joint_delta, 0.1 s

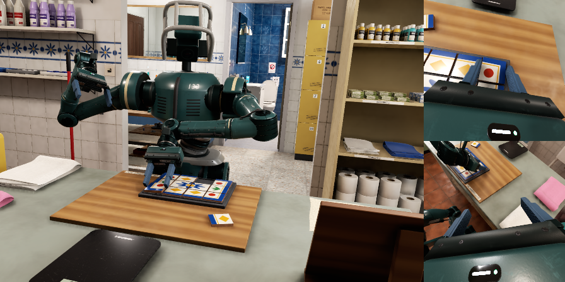R joints 10 64 44 144 -71 92 -10, 302 -255 251, 57 54 -62, 80 -52 29, 110. L joints 82 28 -98 118 -154 90 93, 506 69 47, 79 5 -61, 0 -100 -8, 54. Torso joints 340. Base. Camera 1425 441 413, -95 -22 -23, -23 97 5

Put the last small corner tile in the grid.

L500497501497500500500494
